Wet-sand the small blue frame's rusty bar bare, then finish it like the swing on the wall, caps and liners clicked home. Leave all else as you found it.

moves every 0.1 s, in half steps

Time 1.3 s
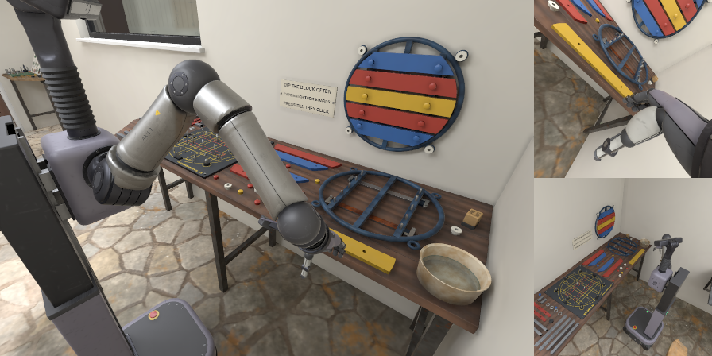C531 R527613351500600500574500567081t513490603i518589604m503590605r489590602e467524370

R498498500
R498492500
R498480500e500482500
R498460502e500464500
R498442502e500448500
R498434502e498440500
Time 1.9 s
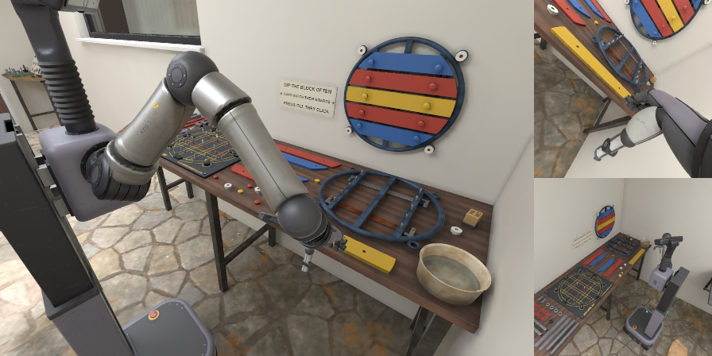C531 R527608351500600500574500567081t513490603i518589604m503590605r489590602e466520370

R498434500e498440500
R498438500e500442500
R498444500e502446498
R498458502e505454497
hold
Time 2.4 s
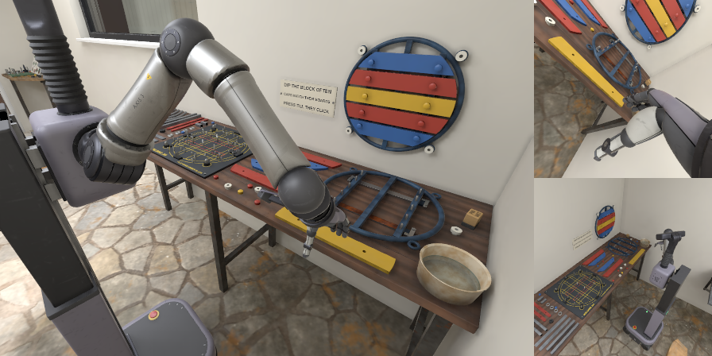C531 R527597351500600500574500567081t513490603i518589604m503590605r489590602e466508370

hold
hold
hold
R479498516
R462498532
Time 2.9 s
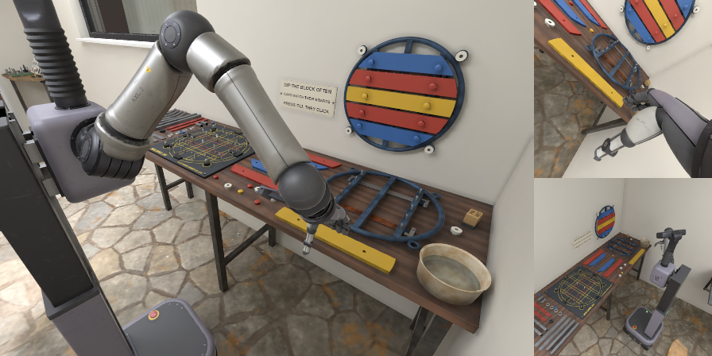C531 R527596351500600500574500567081t513490603i518589604m503590605r489590602e466506370

R446498545
R442496548
R456498535
R474498522
hold
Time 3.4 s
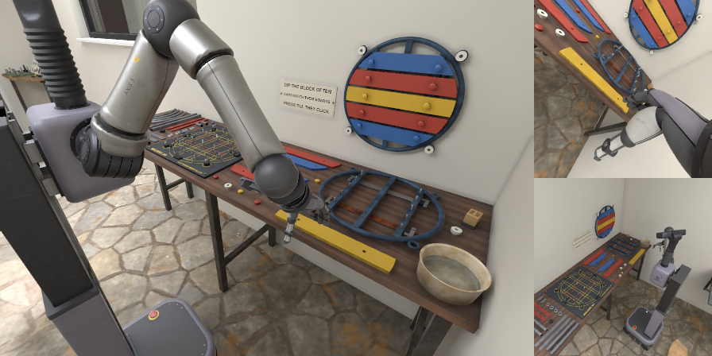C531 R517596359500600500574500567081t513490603i518589604m503590605r489590602e460501374

hold
hold
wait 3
R498496502
hold
hold
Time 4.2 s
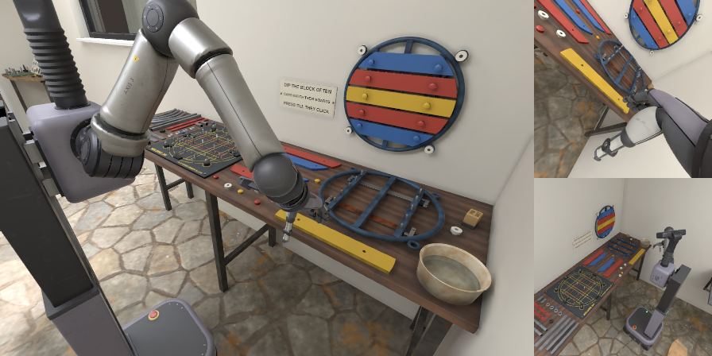C531 R517595359500600500574500567081t513490603i518589604m503590605r489590602e460501374

hold
hold
B501498501
B505492503
B510484506
B515475509
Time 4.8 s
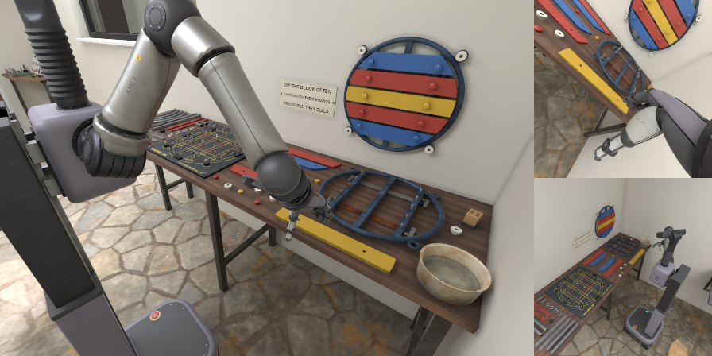C531 R520595359500600500573500568081t513490603i518589604m503590605r489590602e463501374

B520466512
B525459515
B528453517
B531448519
R498500502 B534444520
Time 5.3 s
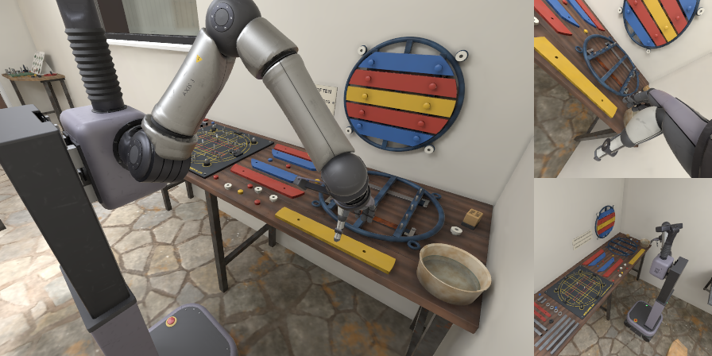C531 R547595360500600500570500572081t513490603i518589604m503590605r489590602e489501371

B536442521
B537440522
B538439522
B537440522
B535443521
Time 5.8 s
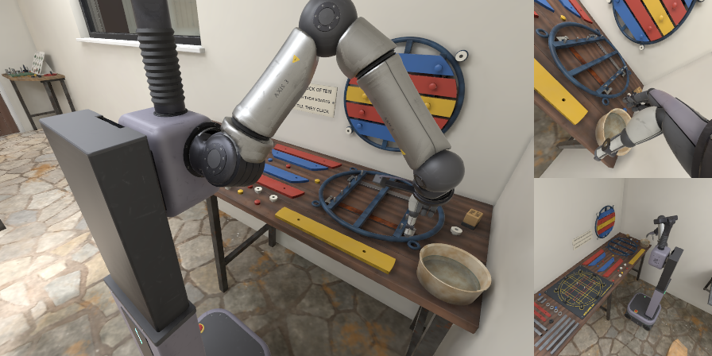C531 R585596364500600500564500577081t513490603i518589604m503590605r489590602e526501371

B532447520
B529452518
B526458516
B522464513
B517472510
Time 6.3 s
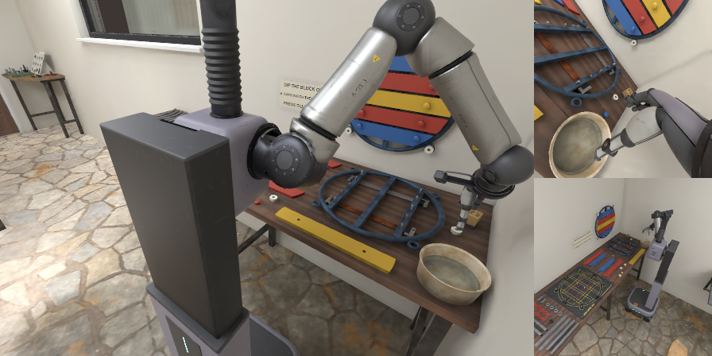C531 R614596369500600500559500581081t513490603i518589604m503590605r489590602e554500373

B512480507
B507489504
hold
hold
hold
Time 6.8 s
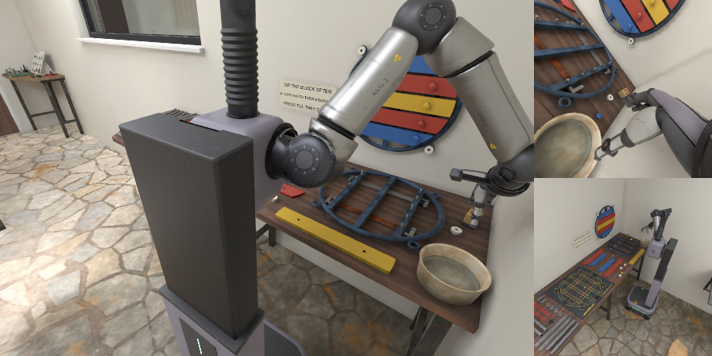C531 R620595371500600500558500582081t513490603i518589604m503590605r489590602e560500373

hold
hold
hold
hold
hold
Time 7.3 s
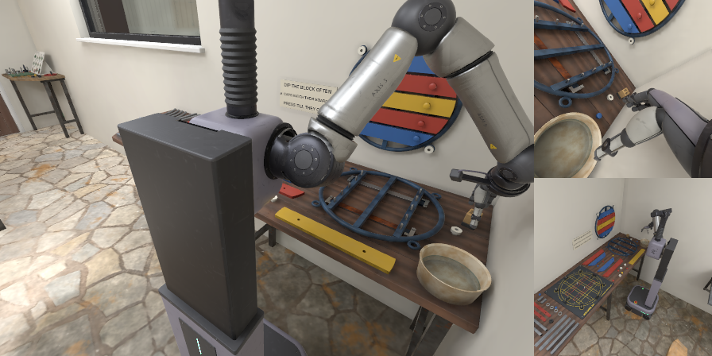C531 R620596371500600500558500582081t513490603i518589604m503590605r489590602e561501373

hold
Rr500495501
Ri501500500m501500500r500472498
Ri502500500m502500500r501448478
Rr502454460
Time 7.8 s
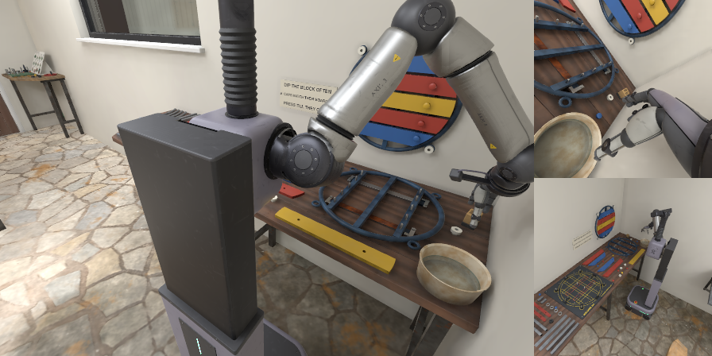C531 R620596371500600500558500582081t513490603i519589604m505590605r491547591e561501373

Rr501475458
Rr501493477
Rr501499493
Rr500500496
R506504509t500507501i500490501m500493500
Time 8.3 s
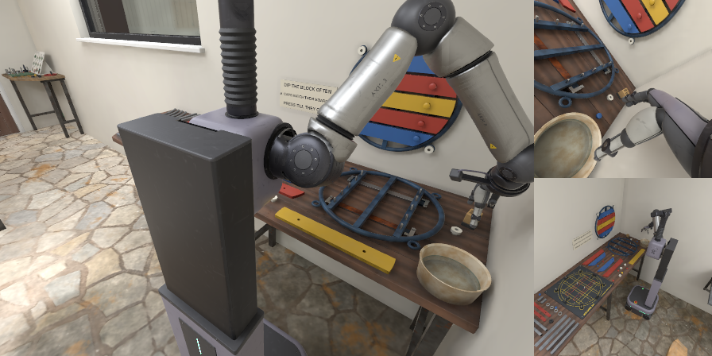C531 R620596371500600500558500582081t513490603i520588604m505589605r492534557e561501373

R523514526497504496500t500512501i500486501m500488500
R547530550495508493500t500513501m500488500
R572546577490512490500t500505500i500496500m500495500e539540541
R593558600487514488500t500502500e548556556
R604566612487516486500t500510500i500495500m500495500r500500499e552570567
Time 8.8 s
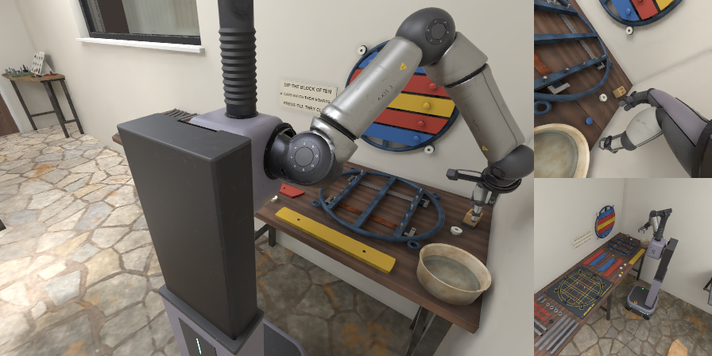C531 R632603383505600495562501578062t513502605i520575605m505578605r491534556e566506378

R609568619487518486500t500502500i500499500m500498500e553582571
R609570619487518484500t500511500i500495500m500494500e548596578
R611570619487518484500t500497500i500502500m501500500e543610583
R611570619489518484500m500501500r500500501e536630589
R611568617489518484500m500502500
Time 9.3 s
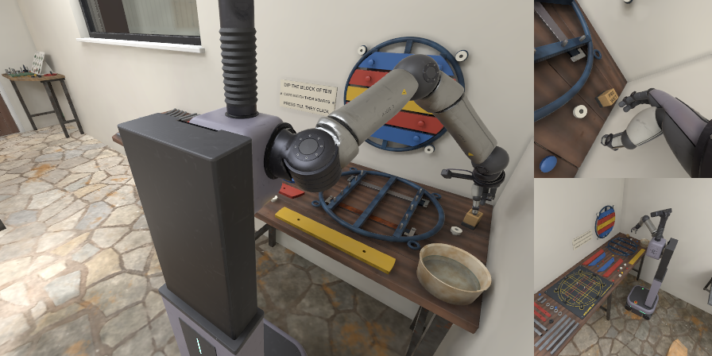C531 R655617405512598484572502570056t513506605i520574606m505575605r491534555e575525394

R603566610489516484500
R587566597489514484500
R560568574491512487500
R532562549494508489500
R513542526
